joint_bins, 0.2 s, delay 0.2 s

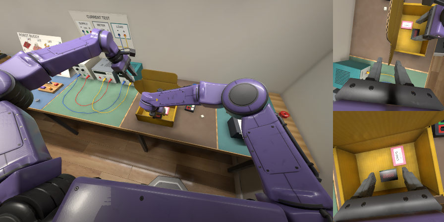R joints 109 -11 58 78 72 72 76, 515 110 906, 39 -5 -92, -12 -99 0, 74. L joints 122 45 57 77 102 83 -100, 622 258 1072, 18 -30 -94, -97 11 -23, 36. Torso joints 756. Base. Camera 124 9 1462, 59 7 -81, 12 -99 0

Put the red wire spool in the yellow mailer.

141 152 124 152 125 131 134 201 128 128 128 128 128 128 128 98 128 128 128 128
